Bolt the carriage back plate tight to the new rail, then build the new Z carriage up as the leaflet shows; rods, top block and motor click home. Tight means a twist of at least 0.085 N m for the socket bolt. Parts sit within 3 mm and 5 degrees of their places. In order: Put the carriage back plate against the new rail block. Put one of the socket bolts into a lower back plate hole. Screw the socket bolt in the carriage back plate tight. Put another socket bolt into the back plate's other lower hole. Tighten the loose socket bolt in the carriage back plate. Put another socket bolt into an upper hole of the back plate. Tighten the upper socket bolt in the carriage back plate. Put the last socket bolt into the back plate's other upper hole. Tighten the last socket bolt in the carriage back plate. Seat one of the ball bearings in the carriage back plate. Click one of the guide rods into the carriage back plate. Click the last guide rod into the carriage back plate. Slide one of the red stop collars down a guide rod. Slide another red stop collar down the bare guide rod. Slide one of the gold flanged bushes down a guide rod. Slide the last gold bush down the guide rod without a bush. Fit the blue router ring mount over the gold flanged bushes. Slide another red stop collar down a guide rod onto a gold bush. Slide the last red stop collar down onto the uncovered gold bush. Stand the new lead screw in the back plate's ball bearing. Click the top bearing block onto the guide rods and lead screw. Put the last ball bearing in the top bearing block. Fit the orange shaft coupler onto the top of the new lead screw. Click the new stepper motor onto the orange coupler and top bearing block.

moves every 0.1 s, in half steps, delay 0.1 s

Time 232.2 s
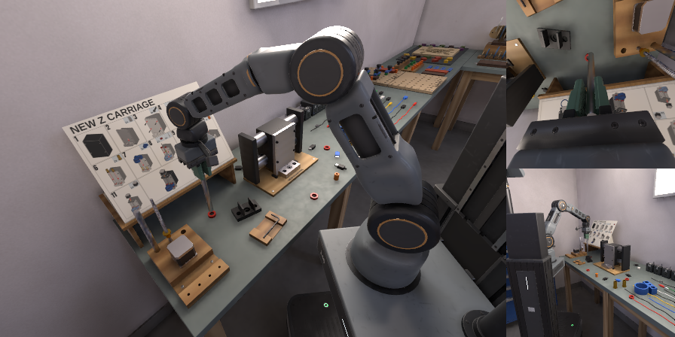C537 R461607389499600500429499429016e531526350

R591490565
R591490565
R589490567
R591490567
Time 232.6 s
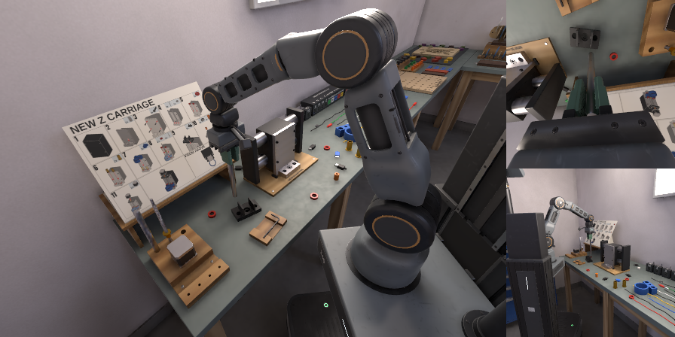C537 R478605401499600500429499429016e539523351

R591492565
R591492565
R591494565
R593496563
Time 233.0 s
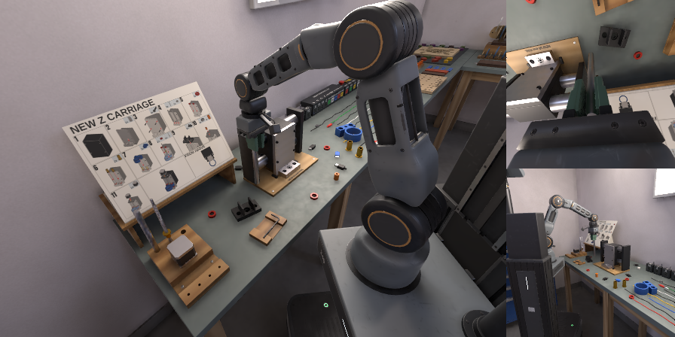C537 R500604416499600500429499429016e548521354

R589500565
R584504572
R577508581
R574510586
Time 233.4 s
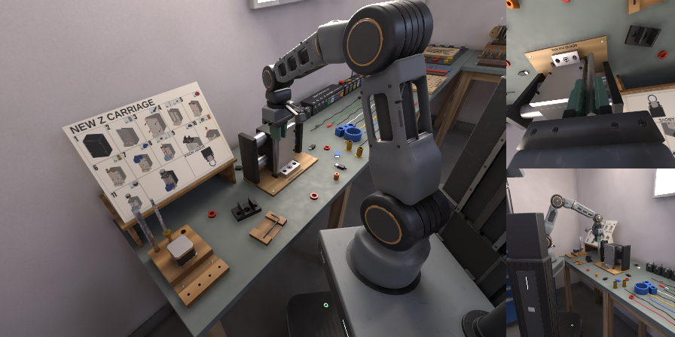C537 R518605431499600499429499429016e552522360

R570514586
R566518585
R551524569
R536526547
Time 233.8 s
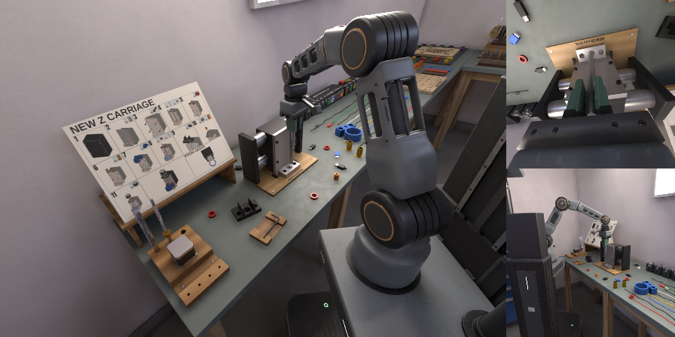C537 R532609447499600499429499429016e554528371

R516516524
R505504509
R500498502
hold
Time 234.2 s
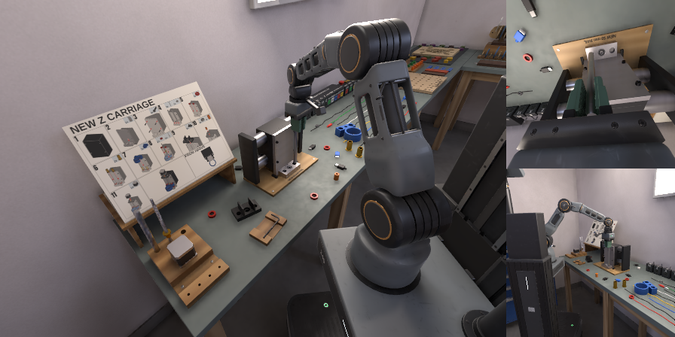C537 R534611450499600500429499429016e555529374

hold
hold
R498498500
hold
R498498498
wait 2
